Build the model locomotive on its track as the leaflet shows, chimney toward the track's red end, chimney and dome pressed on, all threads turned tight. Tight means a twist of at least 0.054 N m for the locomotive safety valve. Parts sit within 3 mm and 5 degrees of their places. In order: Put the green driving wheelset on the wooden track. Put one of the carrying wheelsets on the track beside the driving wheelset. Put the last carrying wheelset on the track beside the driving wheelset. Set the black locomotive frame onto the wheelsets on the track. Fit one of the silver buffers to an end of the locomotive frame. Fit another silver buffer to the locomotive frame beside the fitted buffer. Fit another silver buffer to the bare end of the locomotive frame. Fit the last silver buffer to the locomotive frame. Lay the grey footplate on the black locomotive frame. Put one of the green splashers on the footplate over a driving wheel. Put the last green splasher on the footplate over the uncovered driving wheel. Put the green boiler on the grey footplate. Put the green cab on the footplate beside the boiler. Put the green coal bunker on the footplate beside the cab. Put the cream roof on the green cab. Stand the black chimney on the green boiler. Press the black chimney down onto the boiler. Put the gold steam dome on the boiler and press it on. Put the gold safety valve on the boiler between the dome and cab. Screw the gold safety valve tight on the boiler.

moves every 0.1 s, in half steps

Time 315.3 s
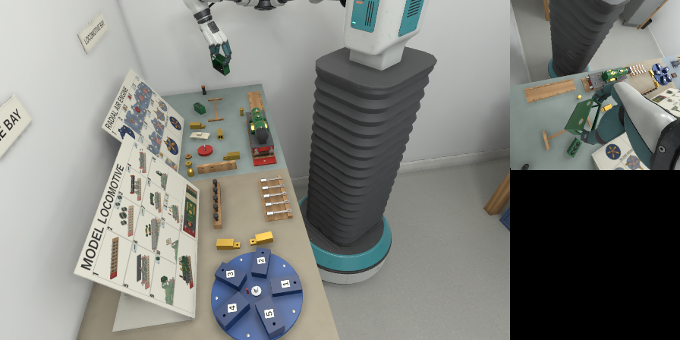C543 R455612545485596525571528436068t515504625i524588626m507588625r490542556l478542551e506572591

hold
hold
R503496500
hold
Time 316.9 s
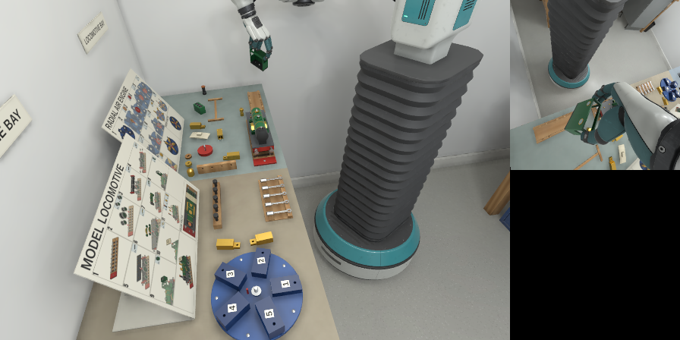C543 R496612549484596525571529435068t515505625i524588626m507588625r490542556l478542551e544573595

hold
hold
hold
hold
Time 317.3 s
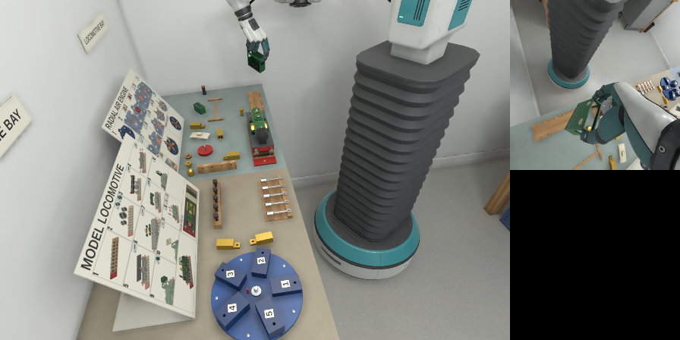C543 R493613548485596525571528436068t516505625i524588626m506588626r489543556l478542551e544572595

R511490499
hold
hold
Rt500523498
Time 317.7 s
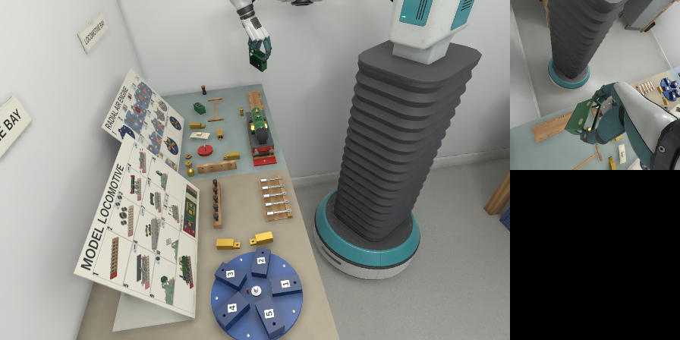C543 R495612548485596525571528436068t516505625i524588626m506588626r489543556l478542551e544572595

hold
hold
R502478497
R502464494502504501500
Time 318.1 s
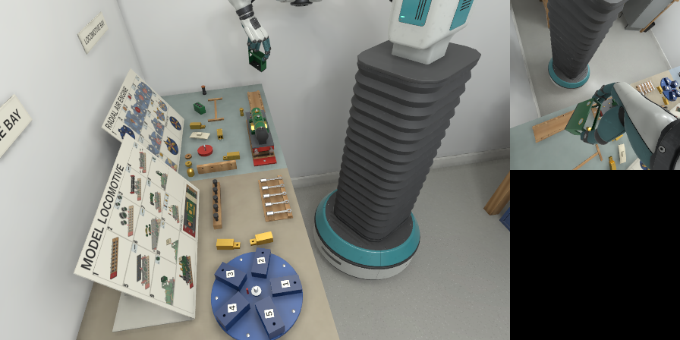C543 R494612548485596525571528436068t516505625i524588626m506588626r489543556l478542551e544572595

R500466490503506502500
R497480485502510504500
R494494482502514504500
R493500479502518507500
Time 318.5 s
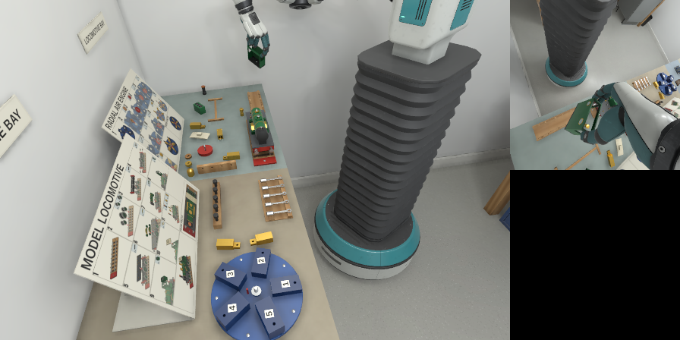C543 R493608546484595527566530431068t516505625i524588626m506588626r489543556l478542551e543575593

R491506473503522510500
R489510466501528511500
R487514459503534512500
R486516460503538512500t499522498m500488498
